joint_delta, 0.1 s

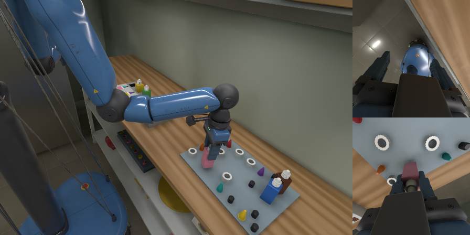R joints 37 13 93 0 -107 -10, 430 -476 86, 0 0 -100, -45 -89 0, 35. L joints 58 -12 127 0 -113 -17, 227 449 116, 2 4 -100, 66 -75 -1, 94. Torso joints 784. Base. Camera 10 -745 555, 55 61 -57, 78 -61 10

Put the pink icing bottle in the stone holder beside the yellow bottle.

R458480577502447527495 L501501499500500499500 B500500500
